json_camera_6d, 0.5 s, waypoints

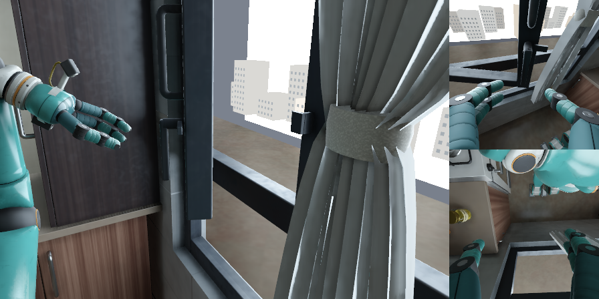R 159 267 34, -2 95 31, -53 -28 80, 126, tips 0 -75 146, 12 74 147, -12 74 147. L -194 -23 562, 85 46 26, 14 28 -95, 67, tips 0 43 145, 12 -41 146, -12 -42 146. Camera 1504, 2 -95 -31
{"right": {"position": [0.159, 0.267, 0.034], "rotation": [-0.849, 0.150, -0.506, -0.528, -0.275, 0.804], "gripper": 0.126, "thumb": [0.000, -0.075, 0.146], "index": [0.012, 0.074, 0.147], "middle": [-0.012, 0.074, 0.147]}, "left": {"position": [-0.194, -0.023, 0.562], "rotation": [0.505, -0.845, -0.173, 0.137, 0.276, -0.951], "gripper": 0.067, "thumb": [0.000, 0.043, 0.145], "index": [0.012, -0.041, 0.146], "middle": [-0.012, -0.042, 0.146]}}

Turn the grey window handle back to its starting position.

{"done": true}
